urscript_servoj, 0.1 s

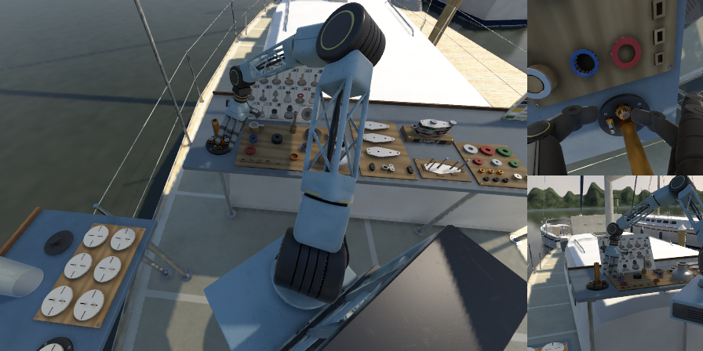R joints 52 50 50 95 -31 52 -117, 740 -178 71, 4 20 -98, -54 83 14, 47, tips 0 -36 160, 30 115 165, 0 34 161, -30 121 159. Torso joints 484. Base. Camera 2 161 770, 51 -34 -79, -56 -83 0
servoj([0.9098, 0.8646, 0.8655, 1.6606, -0.5344, 0.9155, -2.0435])
rq_move(176)
set_thumb([0.000, -0.036, 0.160])
set_index([0.030, 0.115, 0.165])
set_middle([0.000, 0.034, 0.161])
set_ring([-0.030, 0.121, 0.159])
set_torso([0.484])
set_base([0.000, 0.000, 0.0000])

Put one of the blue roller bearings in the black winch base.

servoj([0.8842, 0.8089, 0.7634, 1.6723, -0.5361, 0.9120, -1.8450])
rq_move(170)
set_thumb([0.000, -0.038, 0.160])
set_index([0.030, 0.120, 0.161])
set_middle([0.000, 0.036, 0.162])
set_ring([-0.030, 0.123, 0.158])
set_base([0.000, 0.000, 0.0001])
